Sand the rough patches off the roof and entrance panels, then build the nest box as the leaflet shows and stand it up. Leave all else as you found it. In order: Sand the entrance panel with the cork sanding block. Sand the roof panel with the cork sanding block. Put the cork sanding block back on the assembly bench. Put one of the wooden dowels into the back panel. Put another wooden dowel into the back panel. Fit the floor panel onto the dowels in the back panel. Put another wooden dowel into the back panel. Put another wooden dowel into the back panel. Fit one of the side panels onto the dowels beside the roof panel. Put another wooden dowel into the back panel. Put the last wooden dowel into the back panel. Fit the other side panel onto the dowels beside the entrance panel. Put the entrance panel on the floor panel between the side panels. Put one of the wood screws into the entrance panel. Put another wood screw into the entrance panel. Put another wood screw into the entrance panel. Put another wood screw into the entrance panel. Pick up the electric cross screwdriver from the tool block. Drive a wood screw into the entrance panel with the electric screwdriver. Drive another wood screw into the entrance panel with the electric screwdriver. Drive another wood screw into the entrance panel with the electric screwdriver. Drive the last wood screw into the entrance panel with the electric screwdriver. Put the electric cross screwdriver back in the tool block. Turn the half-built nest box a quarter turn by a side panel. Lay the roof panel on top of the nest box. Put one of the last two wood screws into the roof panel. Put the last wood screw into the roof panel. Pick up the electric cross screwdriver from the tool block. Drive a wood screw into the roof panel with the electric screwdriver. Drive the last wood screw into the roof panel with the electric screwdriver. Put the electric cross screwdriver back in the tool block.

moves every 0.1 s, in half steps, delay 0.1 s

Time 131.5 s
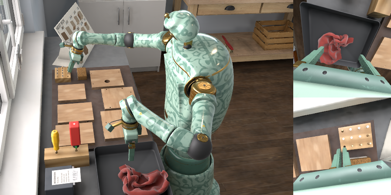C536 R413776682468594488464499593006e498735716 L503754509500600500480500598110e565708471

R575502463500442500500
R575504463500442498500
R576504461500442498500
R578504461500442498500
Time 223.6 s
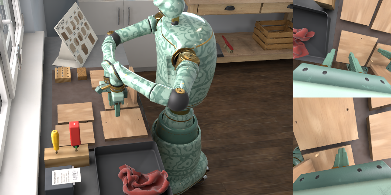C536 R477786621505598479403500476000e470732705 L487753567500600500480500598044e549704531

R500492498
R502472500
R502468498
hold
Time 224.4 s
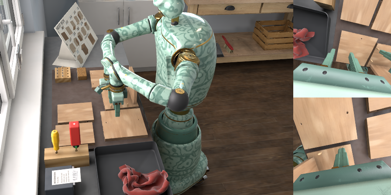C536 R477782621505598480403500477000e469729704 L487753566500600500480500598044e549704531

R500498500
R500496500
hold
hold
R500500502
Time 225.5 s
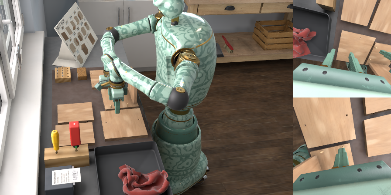C536 R477775621505598480403500477000e468724704 L487747566500600500480500598044e549702531

L500500500
hold
B500503500
B500512500
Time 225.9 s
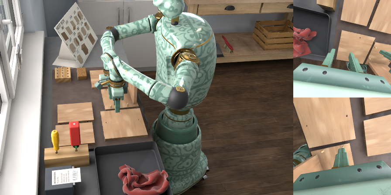C536 R477775621505598480403500477000e468724704 L487747566500600500480500598044e549702530

B501524500
B501535500
B501543500
B501545500
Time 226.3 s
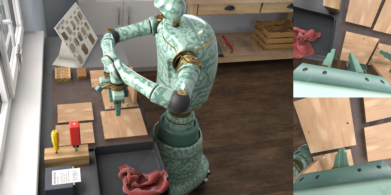C536 R479775610505598480403500477000e471724690 L488747555500600500480500598044e551702517

B501542500
B501535500
B501525500
B500512501
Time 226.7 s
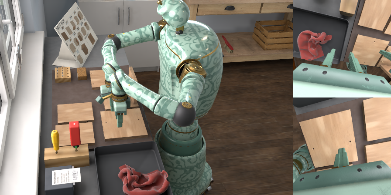C536 R481776593505598480403500477000e473724676 L491747539500600500480500598044e554702503

hold
hold
hold
hold
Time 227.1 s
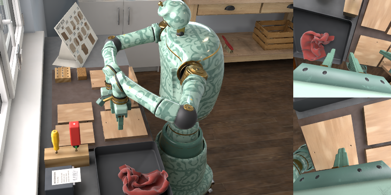C536 R482775592505598480403500476000e473724675 L492747538500600500480500598044e554702502

hold
hold
hold
R500498500 L500502500
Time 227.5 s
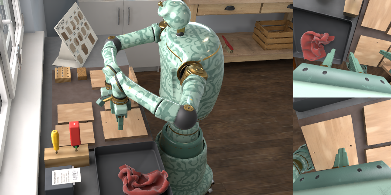C536 R482775592505598480403500476000e473724675 L492747537500600500480500598044e554702502

Re496502499 L500510500e498514500
R502496500e492506498 L500516500e497524497
Re488508497 L500522500e497530497
Re486508497 L500526500e497534497
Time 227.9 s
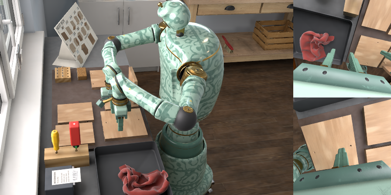C536 R482775592505598480403500477000e472725675 L492750537500600500480500598044e553706502

Re484510497 L502532500e495540495
Re482512496 L502538500e495544495
R502498500e480512496 L500540500500500498500e493546494
Re481512494 L500540500e493548494
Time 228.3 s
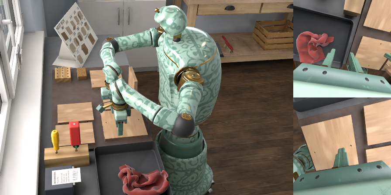C536 R482775592505598480403500477000e468728674 L492757537501600500480500598044e552715501

Re483514494 L500542500e495550495
R502498500e483512494 L502542500e495548495
Re483512494 L502538502e495548495
Re483512494 L502536502e495546495
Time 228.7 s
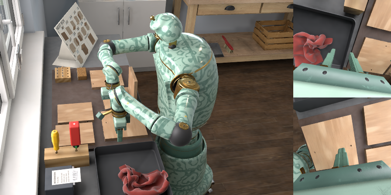C536 R482775592504598480403500477000e465730674 L492765537501600500480500598044e552723500

R502500500e487510495 L500534500e497542495
Re489510495 L500528500e497536495
Re491508496 L502522500e499528496
L502516500500500502500e498524498
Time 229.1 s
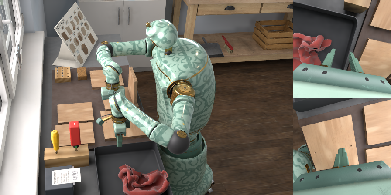C536 R482775592504598480403500477000e462732672 L492773537501600500480500598044e550733498

L502510500e498516500
R502500500
hold
hold
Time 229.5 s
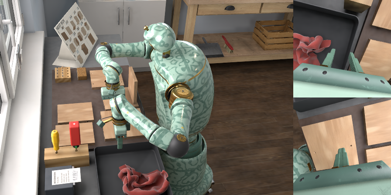C536 R482775592504598480403500477000e461733672 L492775537500600500480500598044e551735498

hold
hold
R486468526502512498500 L476484527502500500540
R468438554502528498500 L447472556504500501540
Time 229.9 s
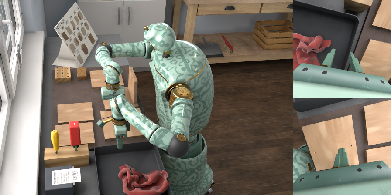C536 R482775592505598480403500477000e461733672 L491775538500600500480500598044e551735498

R447444585504542499500 L423484580506500501540
R434468604507552497500 L415504590508502502516
R433482612509558498500 L410514593508502502500
R436482617509560498500 L410516595509500504500
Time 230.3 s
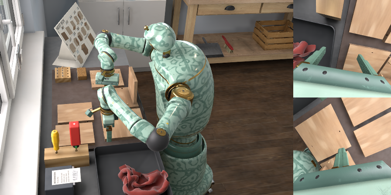C536 R469765613499599484401501515000e460720693 L473773557500600505481495598099e525733506

R447482620509558496500 L410516593509500504500e401520558
R457482622507558495500 L410516593509500504500e405524567
R465484623507560495500 L408516595509500504500
R472484627507560495500e537482602 L410516593507500504500
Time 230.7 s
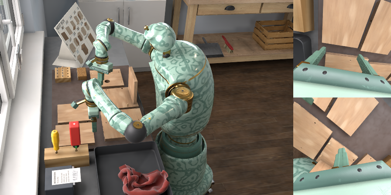C536 R459762638496599490416502554000e465714716 L454777577499599511481489598099e505737520

R483482627508558493500 L411516591507502504500
R488484630508558493500 L410518593509502504500
R492484631508558493500 L415522588509500504500
R498482633506560493500 L426528576507500506500
